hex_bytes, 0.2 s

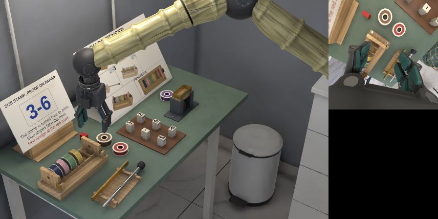R -222 977 1297, 1 100 6, 95 1 -30, 70. Camera 1153, 0 58 81, 100 0 0

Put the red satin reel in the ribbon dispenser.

89F8C07998219406A85F9
